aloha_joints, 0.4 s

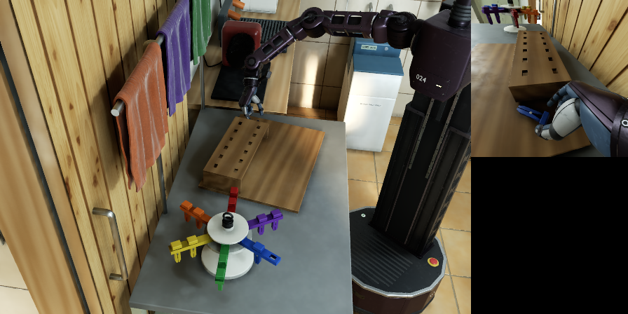R joints 64 77 -108 55 161 -47 -44, 398 -491 54, -15 51 -85, 98 -7 -21, 25, tips 13 13 104, 13 66 106, 5 37 62, -8 34 55, -18 33 50. Torso joints 753. Base. Camera 1460 519 1093, -53 -55 -65, -73 68 2
[1.122, 1.341, -1.889, 0.962, 2.818, -0.820, -0.774, 0.32, 0.013, 0.013, 0.104, 0.013, 0.066, 0.106, 0.005, 0.037, 0.062, -0.008, 0.034, 0.055, -0.018, 0.033, 0.050, 0.753, 0.000, 0.000, 0.000]

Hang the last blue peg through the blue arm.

[1.096, 1.329, -1.882, 0.948, 2.842, -0.812, -0.788, 0.32, 0.013, 0.013, 0.104, 0.013, 0.066, 0.106, 0.005, 0.037, 0.062, -0.009, 0.034, 0.054, -0.018, 0.033, 0.050, 0.753, 0.000, 0.000, 0.000]
